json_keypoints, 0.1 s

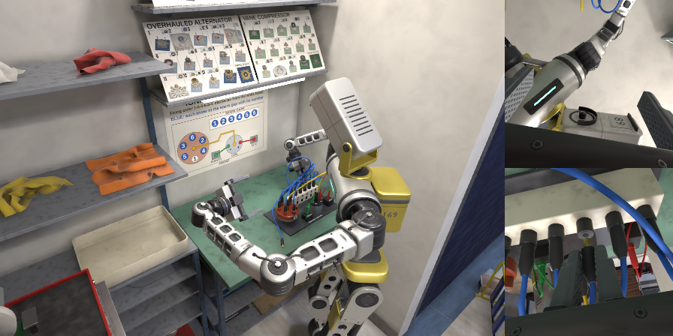R 137 -489 121, -37 42 -83, -74 -67 -1, 14. L 388 37 413, -69 -71 -13, 41 -53 74, 110. Base. Camera 342 911 1043, 4 -86 -52, -100 -5 -1
{"right": {"points": [181.3, -539.5, 220.7, 149.7, -478.0, 121.2, 124.4, -500.8, 120.9]}, "left": {"points": [470.0, 123.2, 427.7, 414.3, 3.1, 460.8, 360.7, 71.8, 364.3]}, "base": [0.0, 0.0, 0.000]}

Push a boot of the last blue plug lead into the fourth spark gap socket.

{"right": {"points": [181.2, -539.6, 214.6, 144.6, -482.6, 115.0, 129.5, -496.2, 114.9]}, "left": {"points": [470.2, 123.2, 427.5, 414.4, 3.1, 460.6, 360.9, 71.8, 364.1]}, "base": [-0.1, 0.1, 0.000]}
